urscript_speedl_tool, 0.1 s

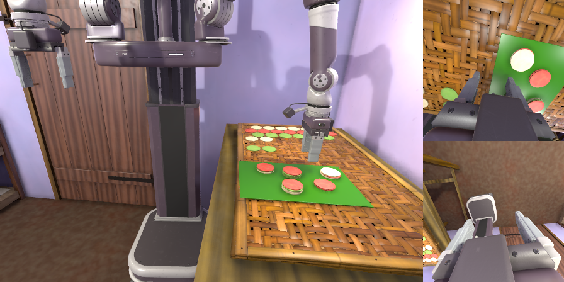R -412 75 584, 0 100 0, -100 0 2, 94. L 311 293 650, 0 100 1, -9 1 -100, 60. Base. Camera 377, 0 37 93, 100 -1 0

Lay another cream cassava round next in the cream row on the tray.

speedl(in_tool([0.000, 0.000, 0.000, 0.00, 0.00, 0.00]), a=5) # right
rq_move(0) # right
speedl(in_tool([0.143, 0.160, 0.008, -0.01, -0.07, 0.00]), a=5) # left
rq_move(93) # left
set_base([0.000, 0.000, 0.00])
